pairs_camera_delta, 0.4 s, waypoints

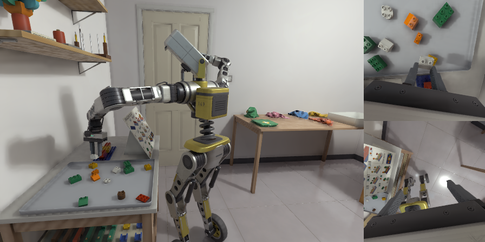R 53 -317 1388, -2 97 25, 75 -15 64, 110. L -466 178 952, -3 99 17, -98 -6 17, 30. Base. Camera 503, 1 -97 -25

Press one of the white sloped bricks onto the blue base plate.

R: position x=+0 y=+0 z=+0 | L: position x=-36 y=-36 z=+136 rotation rx=+0.2 ry=-9.3 rz=-2.4 grip=-30
